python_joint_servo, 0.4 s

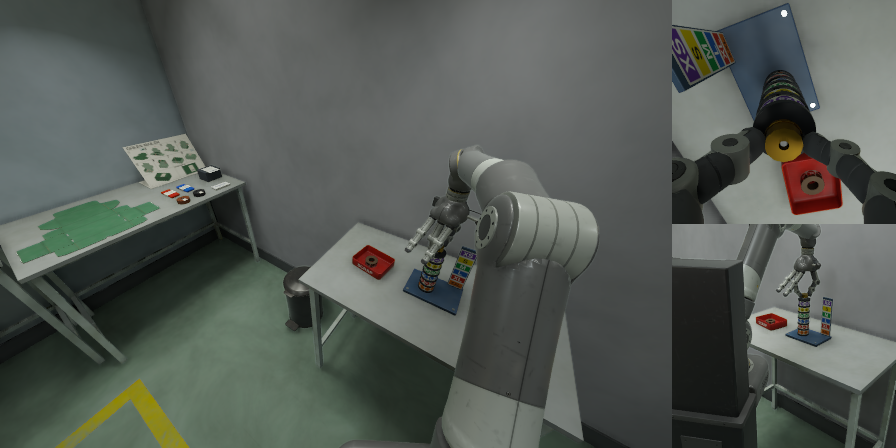R joints 21 31 7 72 -31 95 -168, 653 -164 1032, -2 3 -100, -59 81 3, 29, tips 0 -27 176, 30 119 162, 0 25 178, -30 125 157. Torso joints 657. Base. Camera 28 160 1544, 82 4 -57, 4 -100 0
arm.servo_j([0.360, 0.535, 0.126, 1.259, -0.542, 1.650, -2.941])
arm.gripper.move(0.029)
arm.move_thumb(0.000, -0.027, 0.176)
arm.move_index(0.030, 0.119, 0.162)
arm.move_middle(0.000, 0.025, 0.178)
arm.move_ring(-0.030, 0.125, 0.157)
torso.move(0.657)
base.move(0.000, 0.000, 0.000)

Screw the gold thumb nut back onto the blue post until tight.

arm.servo_j([0.296, 0.526, 0.022, 1.270, -0.470, 1.631, -2.550])
arm.gripper.move(0.009)
arm.move_thumb(0.000, 0.001, 0.163)
arm.move_index(0.030, 0.114, 0.166)
arm.move_middle(0.000, -0.016, 0.157)
arm.move_ring(-0.030, 0.116, 0.165)
